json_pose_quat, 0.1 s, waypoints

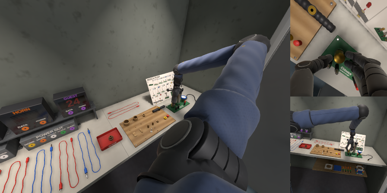R 312 -954 61, 0 -1 -100, 26 -97 1, 36, tips 0 -30 176, 15 29 179, -15 28 178. Base. Head -57 33. Camera 99 -86 700, 45 -70 -55, -84 -54 0
{"arm": {"position": [0.312, -0.954, 0.061], "rotation": [0.003, 0.992, 0.129, 0.002], "gripper": 0.036, "thumb": [0.000, -0.030, 0.176], "index": [0.015, 0.029, 0.179], "middle": [-0.015, 0.028, 0.178]}, "base": [0.000, 0.000, 0.000], "head": [-1.001, 0.579]}

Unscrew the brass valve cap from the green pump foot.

{"arm": {"rotation": [0.003, 0.991, 0.132, 0.003], "gripper": 0.034, "thumb": [0.000, -0.027, 0.176], "index": [0.015, 0.026, 0.178], "middle": [-0.015, 0.027, 0.178]}}
